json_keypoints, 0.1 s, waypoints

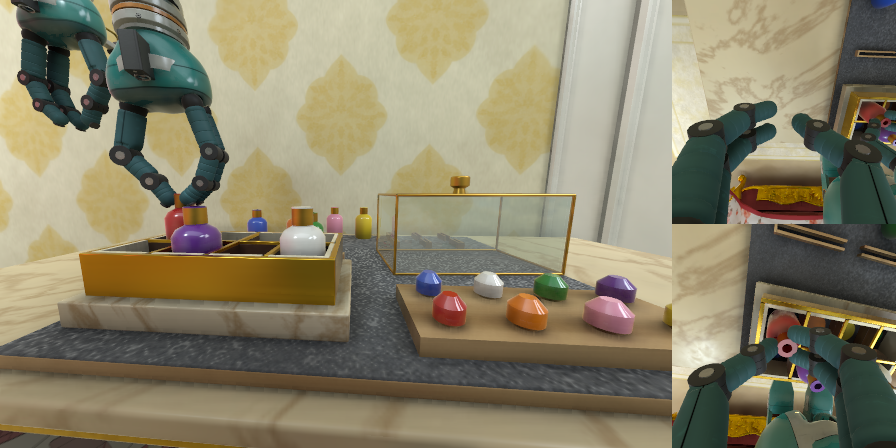R 416 201 919, 2 -6 -100, 27 -96 7, 7, tips 0 -13 145, 12 11 146, -12 11 146. L 466 375 1020, 0 -1 -100, -1 -100 1, 13, tips 0 16 146, 12 -14 147, -12 -14 147. Base. Head 5 8. Camera 182 8 918, 99 9 -14, 9 -100 0
{"right": {"points": [413.6, 208.8, 1038.5, 412.3, 214.2, 917.9, 419.5, 188.1, 919.7], "thumb": [0.0, -12.8, 144.7], "index": [11.5, 11.4, 146.2], "middle": [-11.5, 11.4, 146.3]}, "left": {"points": [465.0, 376.0, 1140.0, 465.4, 358.9, 1020.1, 465.8, 391.8, 1019.9], "thumb": [0.0, 15.7, 145.8], "index": [11.5, -14.4, 146.7], "middle": [-11.5, -14.3, 146.8]}, "base": [0.0, 0.0, 0.000], "head": [0.087, 0.140]}

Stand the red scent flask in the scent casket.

{"right": {"points": [413.0, 207.8, 1031.1, 412.8, 211.0, 910.7, 418.2, 191.8, 911.8], "thumb": [0.0, -2.7, 140.5], "index": [11.5, 3.3, 142.9], "middle": [-11.5, 1.6, 142.2]}, "left": {"points": [464.0, 375.9, 1139.9, 464.4, 359.1, 1020.0, 464.8, 391.4, 1019.8], "index": [11.5, -14.5, 146.7], "middle": [-11.5, -14.4, 146.7]}, "base": [0.1, 0.2, 0.000], "head": [0.086, 0.139]}
